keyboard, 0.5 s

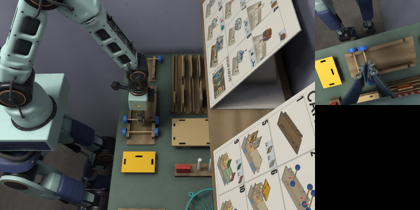R -130 979 625, -7 100 0, 3 0 100, 3. Base. Camera 1024, -6 82 57, 100 7 0

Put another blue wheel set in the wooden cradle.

> a2 f9 l1 x3
